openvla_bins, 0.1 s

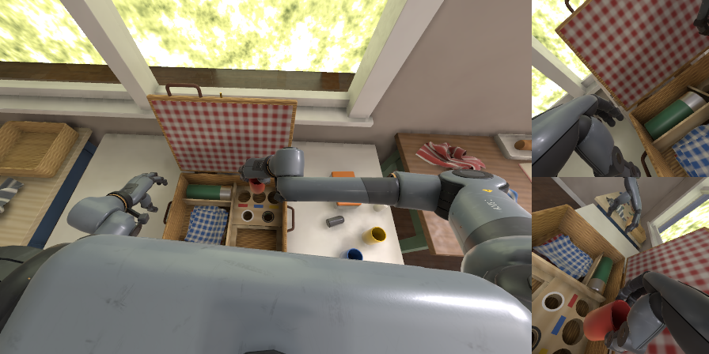R -33 9 698, 6 28 96, -96 -24 13, 49, tips 17 15 124, 26 79 125, 6 80 125, -13 42 56. L -364 62 665, 1 36 93, -5 93 -36, 76, tips 17 -1 123, 28 -92 125, 6 -93 124, -17 -93 121. Base. Head 6 63. Camera 1600, 0 -46 -89

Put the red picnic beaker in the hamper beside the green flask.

118 129 131 128 127 126 89 128 128 128 128 128 128 128 128 128 128 128 128 128 128 128 128 128 128 201 128 128 128 128 128 128 128 128 128 128 128 128 128 128 128 128 128
